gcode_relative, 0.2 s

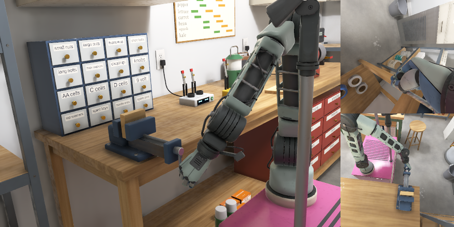R 345 414 857, 58 -28 -77, 0 94 -34, 0, tips 13 36 104, 19 43 106, 5 39 104, -9 33 52, -18 33 47. Camera -209 1008 1297, 70 -67 -27, -70 -71 -7

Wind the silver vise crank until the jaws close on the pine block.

G91 G1 X-1.1 Y11.7 Z1.4
M100 (thumb) 0.5 5.8 -2.9
M100 (index) -1.0 -2.4 -0.7
M100 (middle) -0.6 -2.6 -1.8
M100 (ring) 0.1 0.0 -1.0
M100 (little) -0.4 0.1 -1.0
